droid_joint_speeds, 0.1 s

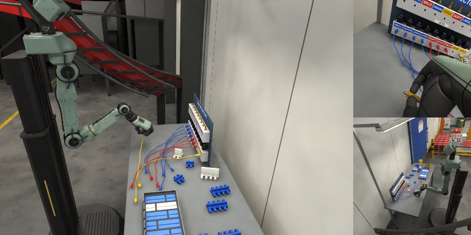R joints -15 -11 130 -8 -83 34, 480 110 79, 3 23 -97, 96 -27 -3, 1, tips 22 40 129, 25 66 131, 8 54 76, -14 51 67. Torso joints 720. Base. Camera 387 -1327 885, 19 88 -43, 98 -21 1

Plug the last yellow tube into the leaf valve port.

[-0.28, 0.04, -0.56, -0.25, 0.57, 0.45, 0.99, 0.000, 0.000, 0.000, 0.000, 0.000, 0.000, 0.000, 0.000, 0.000, 0.000, 0.000, 0.000, 0.000, 0.000, 0.000, 0.00]
